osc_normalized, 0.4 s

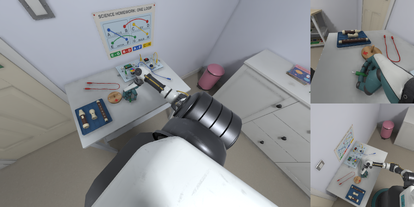R 423 -276 -3, -32 42 -85, 80 61 0, 2, tips 18 30 107, 20 51 108, 7 43 72, -10 40 64, -21 39 57. Base. Head -52 57. Camera 76 -60 639, 26 -43 -87, -78 -62 7

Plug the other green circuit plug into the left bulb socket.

[-0.003, 0.004, 0.002, 0.000, 0.000, 0.000, 1.00, 0.000, 0.000, 0.000, 0.000, 0.000, 0.000, 0.000, 0.000, -0.017, 0.001, 0.000, -0.024, -0.003, 0.003, -0.015, 0.000, 0.000, 0.000, 0.000, 0.000]
